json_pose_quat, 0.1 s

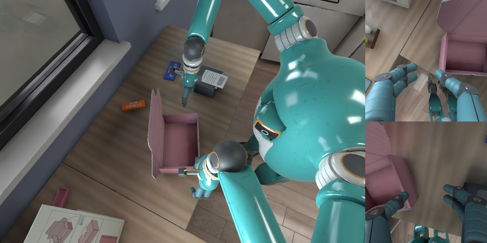R 411 -164 110, 12 15 -98, -26 -95 -17, 70, tips 0 -44 145, 12 43 147, -12 43 147. L 390 209 192, 27 0 -96, 2 -100 0, 36, tips 0 27 146, 12 -26 147, -12 -26 146. Base. Camera 406 337 824, 3 -47 -88, -100 1 -4
{"right": {"position": [0.411, -0.164, 0.110], "rotation": [0.081, -0.986, 0.136, -0.052], "gripper": 0.070, "thumb": [0.000, -0.044, 0.145], "index": [0.012, 0.043, 0.147], "middle": [-0.012, 0.043, 0.147]}, "left": {"position": [0.390, 0.209, 0.192], "rotation": [0.000, -0.990, -0.012, -0.138], "gripper": 0.036, "thumb": [0.000, 0.027, 0.146], "index": [0.012, -0.026, 0.147], "middle": [-0.012, -0.026, 0.146]}, "base": [0.000, 0.000, 0.000]}

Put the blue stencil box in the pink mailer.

{"right": {"position": [0.426, -0.210, 0.108], "rotation": [0.082, -0.995, -0.014, -0.063], "middle": [-0.012, 0.044, 0.147]}, "left": {"position": [0.390, 0.209, 0.191], "rotation": [0.000, -0.990, -0.012, -0.137], "gripper": 0.035, "middle": [-0.012, -0.025, 0.146]}}
